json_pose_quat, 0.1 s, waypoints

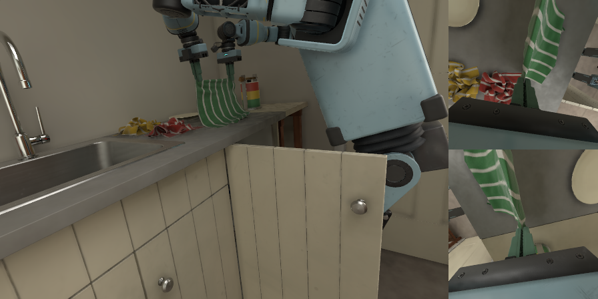R 528 -168 1092, 1 -1 -100, 100 -4 1, 3. L 534 72 1101, 0 -13 -99, -100 2 0, 3. Base. Camera -90 838 1064, 56 -79 -26, -83 -55 -12
{"right": {"position": [0.528, -0.168, 1.092], "rotation": [0.007, 0.720, 0.694, 0.003], "gripper": 0.003}, "left": {"position": [0.534, 0.072, 1.101], "rotation": [0.045, 0.700, -0.711, 0.047], "gripper": 0.003}, "base": [0.000, 0.000, 0.000]}

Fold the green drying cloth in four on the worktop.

{"right": {"position": [0.517, -0.163, 1.120], "rotation": [0.002, 0.720, 0.694, 0.006], "gripper": 0.000}, "left": {"position": [0.523, 0.083, 1.130], "rotation": [0.049, 0.697, -0.713, 0.050], "gripper": 0.005}}
